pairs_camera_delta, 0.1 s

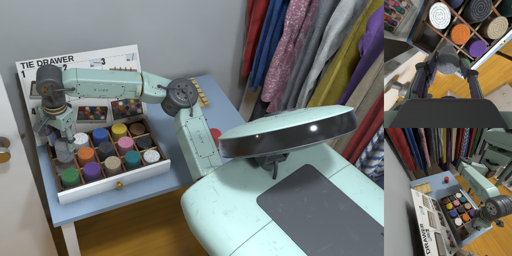R -404 45 1153, -11 69 72, 88 40 -25, 52. Base. Camera 1056, 12 -69 -72

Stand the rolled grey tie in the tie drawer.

position x=-7 y=+5 z=+3 rotation rx=+0.0 ry=-0.4 rz=+0.4 grip=-8 | base forward=+0 left=+0 turn_left=+0.0
